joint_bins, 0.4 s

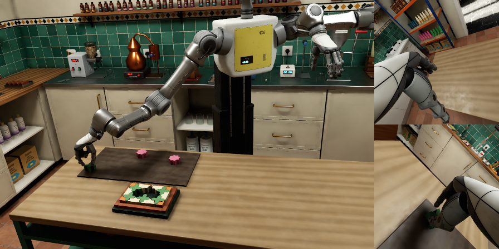R joints -8 41 43 71 2 -78 65, 190 -905 899, 0 1 -100, -34 -94 0, 14, tips 15 30 134, 16 72 135, 7 47 80, -11 43 71. L joints 88 50 -67 131 64 -97 98, 565 46 1263, 0 0 -100, -100 0 0, 104, tips 9 10 133, 25 -112 135, 6 -113 135, -11 -113 131. Torso joints 856. Base. Camera 1588 -876 1631, -87 29 -40, 34 94 -7

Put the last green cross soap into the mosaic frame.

128 127 128 127 128 130 128 33 128 128 128 128 128 128 128 128 128 128 128 128 128 128 128 128 128 128 128 255 128 128 128 128 128 128 128 128 128 128 128 128 128 128 128 128
